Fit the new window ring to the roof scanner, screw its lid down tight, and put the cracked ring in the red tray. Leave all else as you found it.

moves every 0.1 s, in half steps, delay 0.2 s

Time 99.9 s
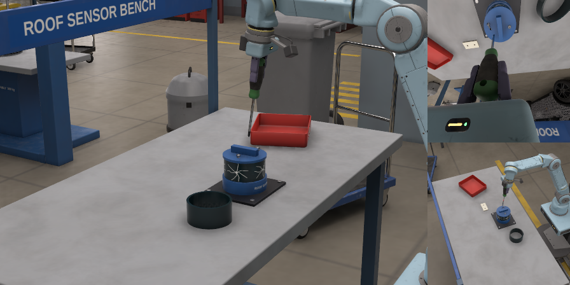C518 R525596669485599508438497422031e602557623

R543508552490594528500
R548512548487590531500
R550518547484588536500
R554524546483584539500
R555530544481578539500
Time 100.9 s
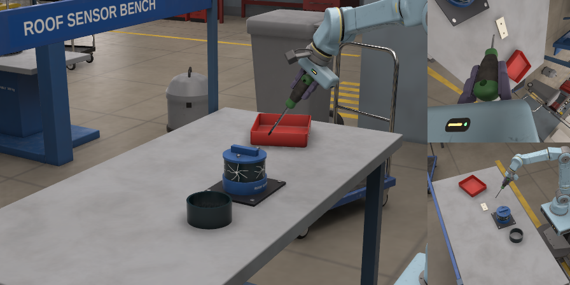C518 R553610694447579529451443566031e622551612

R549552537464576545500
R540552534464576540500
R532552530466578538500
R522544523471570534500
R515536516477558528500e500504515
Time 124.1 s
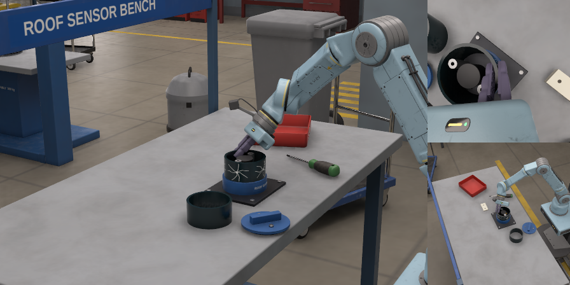C518 R511648680432570481472500596007e590567637

R500492500
R500484500
R500468500
R500452500
R502438499
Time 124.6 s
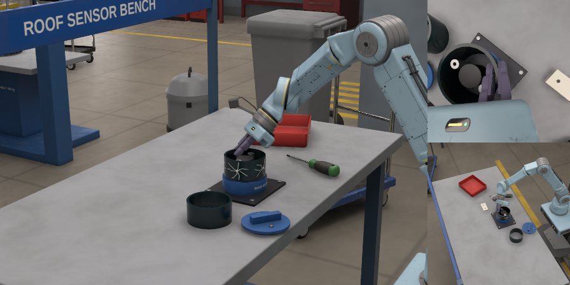C518 R511644680432570481472500596006e591566636

R502434506500502500500
R511444528500508500500
R524464557500518500500
R535486586500526500500
R543504600500530500500
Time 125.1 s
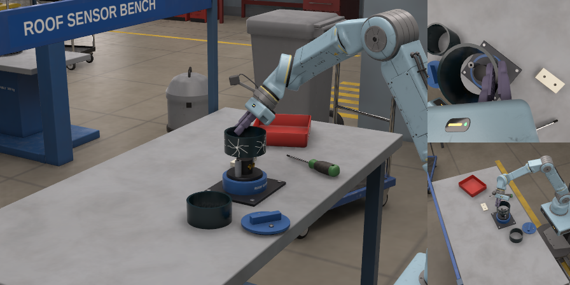C518 R514629686431571485479500598006e595563633

R546514607500532500500
R548514607500534500500
R548512607500536500500
R548514609500536500500
R548514607501534502500
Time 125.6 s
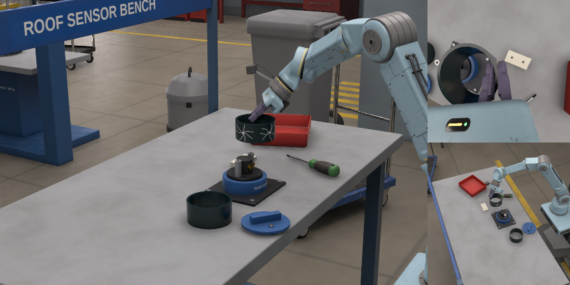C518 R525631712429571505507500600006e595567642

R550514606501534502500
R549514604500536500500
R550514606500536500500
R550514606502536499500
R551514605502536499500
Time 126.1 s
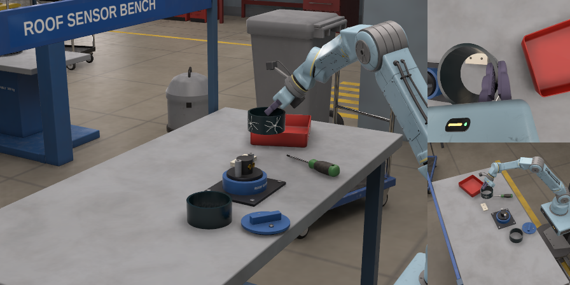C518 R540636744435570530542500591006e593576654

R549514604500536500500
R550514606500536500500
R550514608502538499500
R546514603503536501500
R534512575501528502500
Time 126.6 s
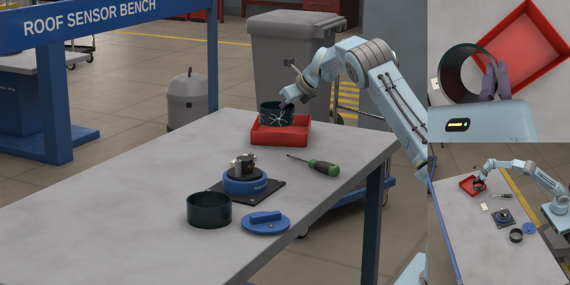C518 R553639771448571548568500573006e591591668

R522508545500518500500
R508500520502508499500
hold
hold
hold
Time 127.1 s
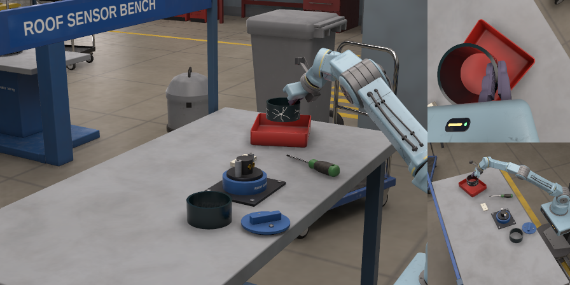C518 R560642785458570557580500560006e591601675

R500516500
R500534500
R500552500
R500558500
R500548500
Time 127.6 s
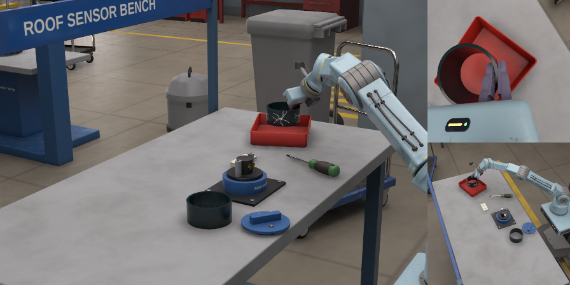C518 R560648785458570557580500560006e590602676

R500532500
R499516498
R502508499
R500502500
hold
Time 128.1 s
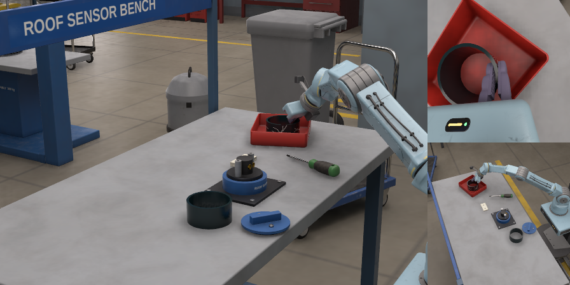C518 R560656785458570557580500560006e590604677

hold
hold
R500500500500500500506
hold
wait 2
R502498499500500500503
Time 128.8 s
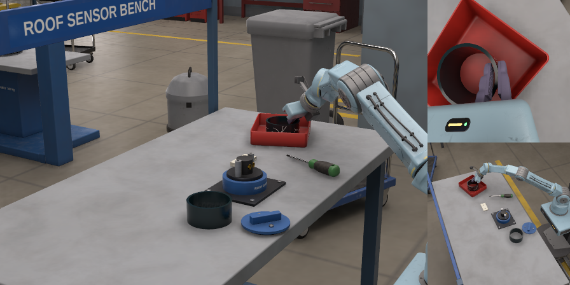C518 R560656786458570557580500560012e590604677

R505496503
R505480503
R503452501
R495422489500498500500
R484408467497494499500
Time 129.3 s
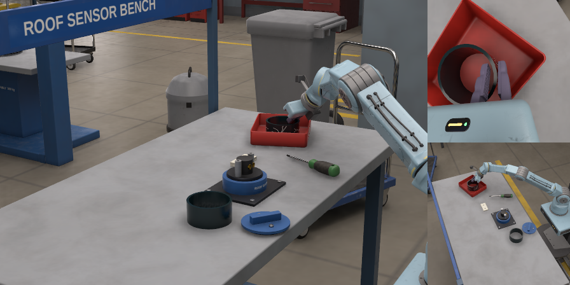C518 R560653786458570557580500560015e591603676

R470424438497490497500
R459456408496484495500
R450480392496480495500
R448488386496480495500
R447490384496480495500
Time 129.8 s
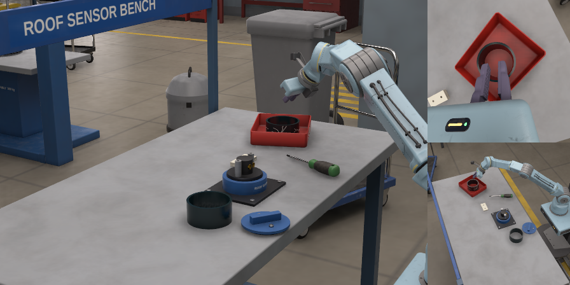C518 R553635770454573551574499567015e588586661

R445492383495478497500
R447494384495478497500
R448496386497478497500
R446498385497478499500
R446498385497478499500
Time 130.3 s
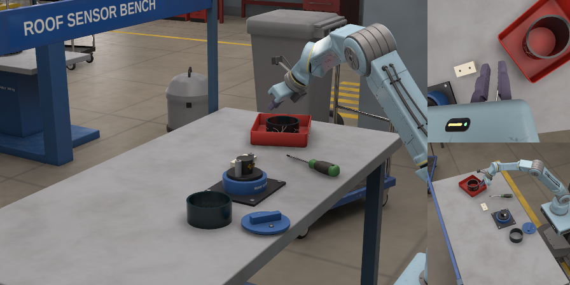C518 R538633738447575539559499581015e588570641

R448498386497478499500
R447500384498478501500
R448502386498480501500
R448502386498480501500
R447506384499478503500
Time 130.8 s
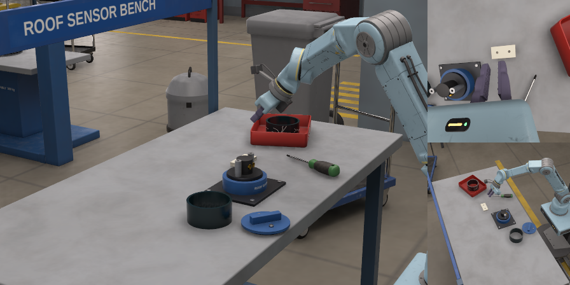C518 R524632706441576527541500591015e591562625

R447510384499478503500
R448516386501478502500
R449518388501478504500
R449522390499480504500
R448528386499480504500
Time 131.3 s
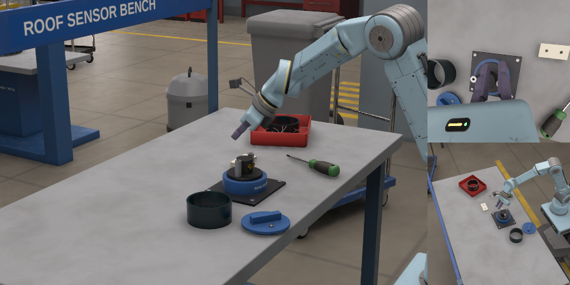C518 R509635674435575514521500598015e593559615

R449530388502480506500
R451530388502478506500
R458526406500482506500
R470518436499488504500
R486510467501494502500
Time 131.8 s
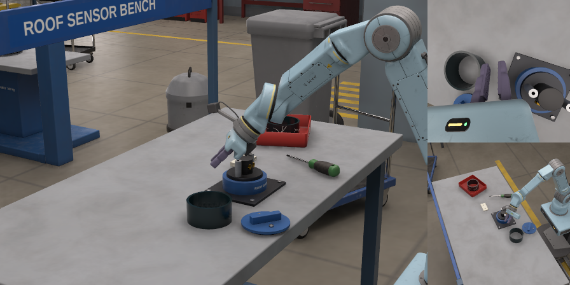C518 R495643643430571501502500600015e589560611

hold
R499500498
hold
hold
R500516500
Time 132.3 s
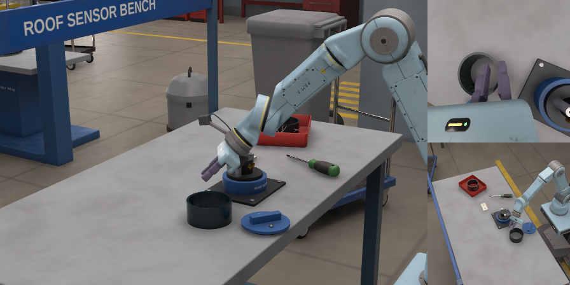C518 R492645637429570499498500600015e588560611

R502534499
R502548499
R501554497
R500544500
R500526500500498500497
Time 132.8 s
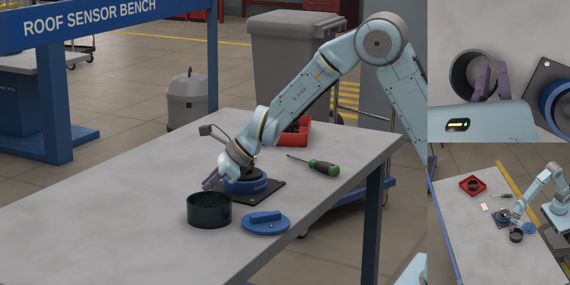C518 R492654637429570499499500600015e584563614

R503512495
R502504493
hold
hold
R498500501500500500494
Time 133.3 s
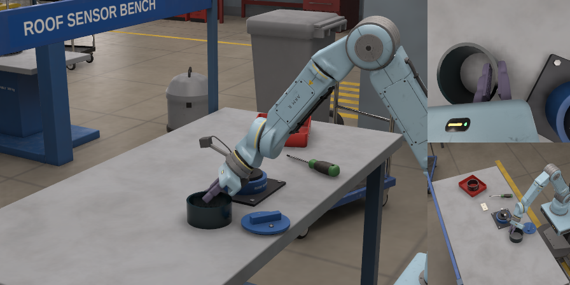C518 R492658636429570498498500600012e582564614

hold
hold
hold
R500500500500500500497
hold
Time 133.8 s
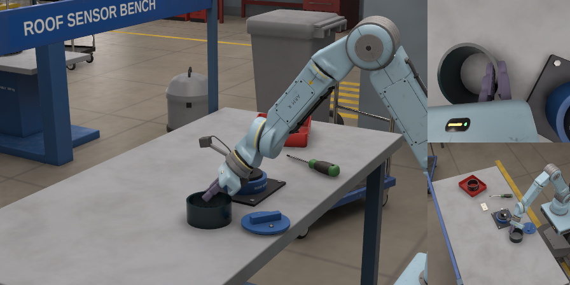C518 R492658636429570498498500600006e581564614

hold
R500492500
R500482500
R501458502e530484510
R501438504e539478496
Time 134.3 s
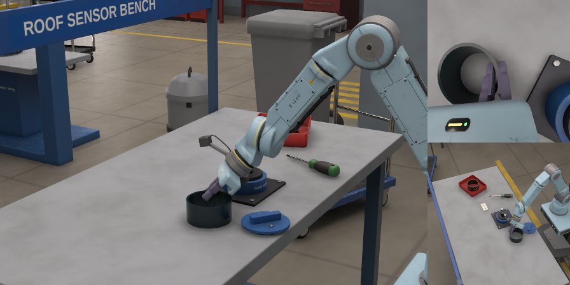C518 R492656636429570498498500600006e583563614

R507426517e533478473
R514422533500494500500e532480475
R523422554498490501500
R531428574498488501500
R535444586500486500500
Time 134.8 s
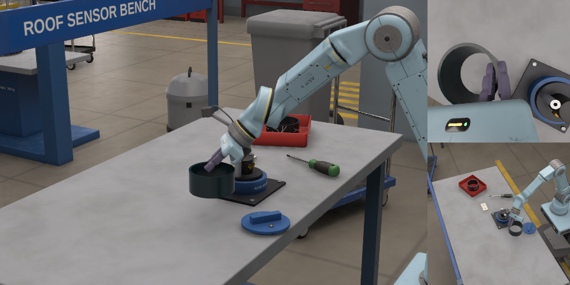C518 R496634645429570494493500600006e592558611

R539470599500484500500
R543494604500482500500
R542510602500482500500
R539516593500484500500
R530516568500488500500
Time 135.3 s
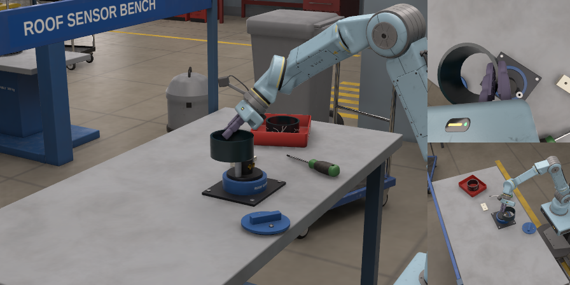C518 R507629669430570485478500598006e594560624

R516512539
R507506515500498500500
hold
R500500500
hold
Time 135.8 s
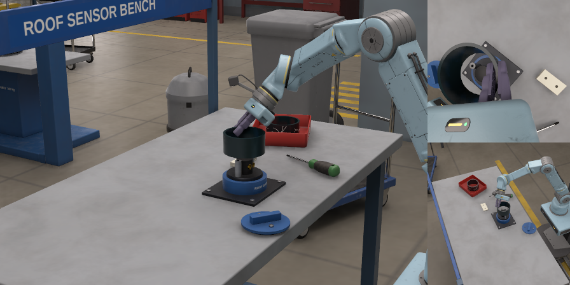C518 R511632680431570481472500596006e592563631

R500504500
R500520500
R500538500
R500552500
R500552500
R500542500
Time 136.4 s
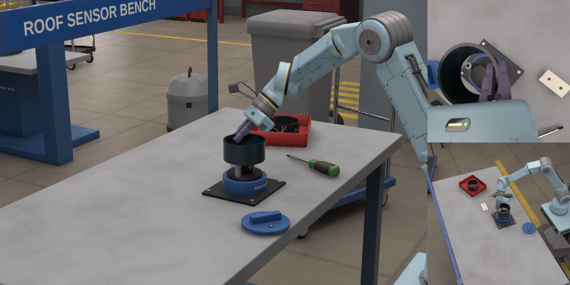C518 R511640680431570481473500596006e590565633

R502528499
R502516499
R500512500
hold
R500502500
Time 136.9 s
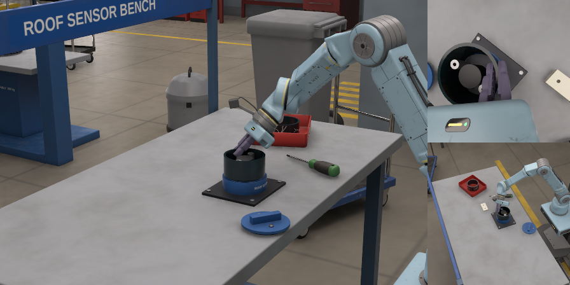C518 R511647680431570481473500596006e588567636

hold
hold
R500500500500500500506
hold
hold
hold
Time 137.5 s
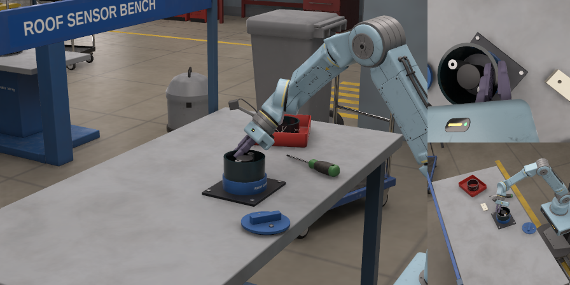C518 R511648680431570481473500596012e588567636

R500498500500500500503
R499496503
R497486505
R499462504
R503440489
